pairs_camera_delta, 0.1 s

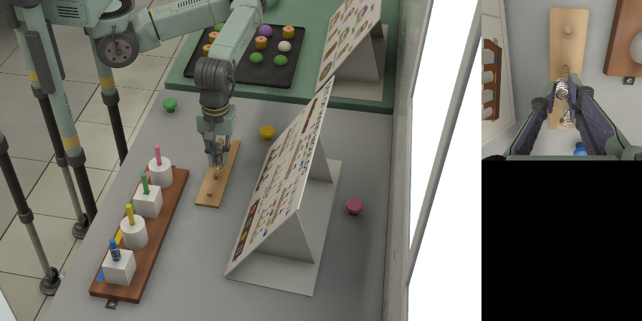R -53 -10 1479, 3 72 69, -98 -10 14, 18. Base. Camera 1081, -2 -72 -69

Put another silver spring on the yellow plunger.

position x=-18 y=-13 z=-40 rotation rx=+0.1 ry=+0.0 rz=+0.0 grip=-4 | base forward=+0 left=+0 turn_left=+0.0
